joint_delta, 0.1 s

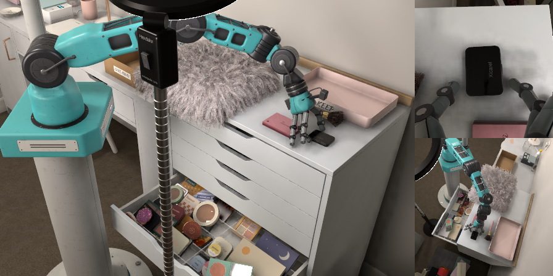R joints -6 70 50 30 32 116, 761 -51 465, 41 -38 -83, -67 -74 1, 62, tips 0 -39 122, 19 86 108, 0 37 123, -19 86 108. Camera 442 -1106 1193, 1 82 -58, 100 -1 0

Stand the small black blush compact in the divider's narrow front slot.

R500501500500500500499t500500500i500501500m500498500r500501500
